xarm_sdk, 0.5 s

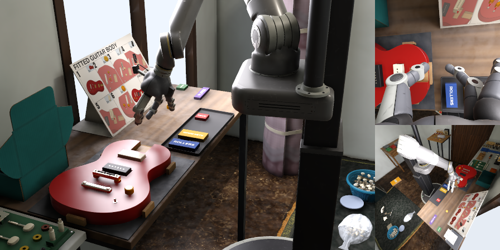R 489 -9 120, 39 0 -92, -27 -96 -11, 38, tips 0 -32 176, 30 125 157, 0 29 178, -30 125 157. Base. Camera -62 1448 855, 24 -86 -45, -97 -25 -3
arm.set_servo_cartesian([489.3, -9.1, 119.6, -172.9, -21.9, -18.2])
arm.set_gripper_position(213)
arm.move_thumb(0.0, -32.2, 176.2)
arm.move_index(30.3, 125.0, 156.5)
arm.move_middle(0.0, 29.3, 178.0)
arm.move_ring(-30.3, 124.9, 156.6)
base.move(0.0, 0.0, 0.0)

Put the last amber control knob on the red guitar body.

arm.set_servo_cartesian([485.3, -130.6, 113.0, -175.0, -25.0, -29.2])
arm.set_gripper_position(215)
arm.move_thumb(0.0, -32.0, 175.9)
arm.move_index(30.3, 125.1, 156.4)
arm.move_middle(0.0, 29.4, 178.0)
arm.move_ring(-30.3, 124.2, 156.9)
base.move(0.1, 0.0, 0.0)
